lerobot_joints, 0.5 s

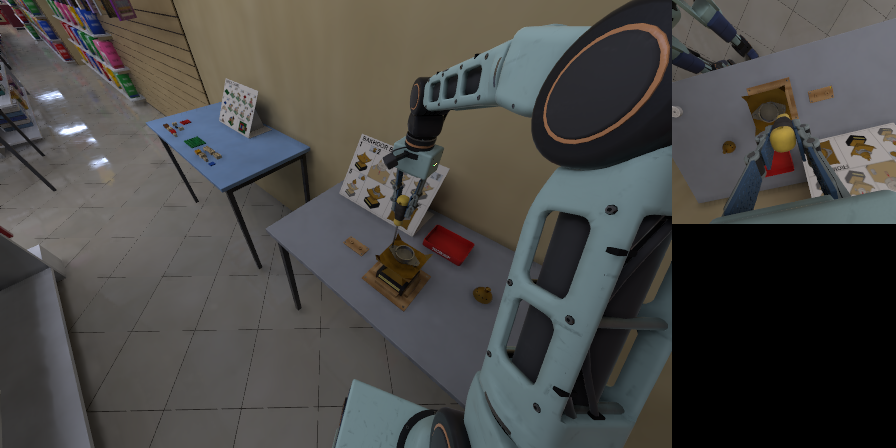R joints -6 25 15 89 -7 68 46, 520 151 315, -1 -1 -100, 40 92 -1, 31. Torso joints 412. Base. Camera -4 162 749, 66 23 -72, 34 -94 0
{"j1.pos": -6.5, "j2.pos": 24.7, "j3.pos": 14.5, "j4.pos": 88.9, "j5.pos": -6.7, "j6.pos": 67.6, "j7.pos": 46.1, "grip.pos": 22, "t1.pos": 411.6, "forward.pos": 0.0, "left.pos": 0.0, "turn_left.pos": 0.0}

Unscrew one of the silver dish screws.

{"j1.pos": -16.4, "j2.pos": 24.2, "j3.pos": 1.1, "j4.pos": 89.0, "j5.pos": -0.7, "j6.pos": 67.5, "j7.pos": 109.1, "grip.pos": 15, "t1.pos": 411.7, "forward.pos": 0.0, "left.pos": 0.0, "turn_left.pos": 0.0}
